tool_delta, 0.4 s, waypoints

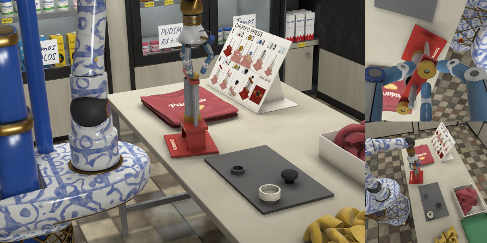R 16 566 1831, 1 100 0, -99 1 -11, 37, tips 0 -27 146, 24 13 147, -23 13 147. Camera 851, -1 37 93, 100 4 0

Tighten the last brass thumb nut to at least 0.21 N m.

R502501504500500501495t500503500i497498500m503499500
